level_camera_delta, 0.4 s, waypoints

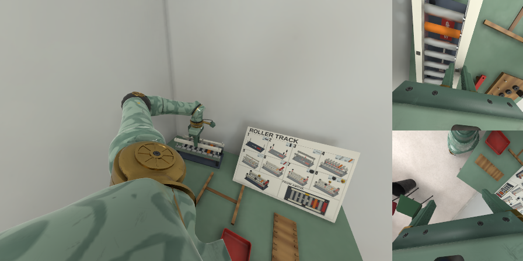R 350 86 -144, 0 100 0, -31 0 95, 110. L 3 463 608, 1 100 0, -37 0 -93, 17. Base. Head 72 32. Camera 1404, 0 53 85, 100 0 0

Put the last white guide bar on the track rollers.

R501500501500500500500 L501521500500500500483 B500500500 E496501
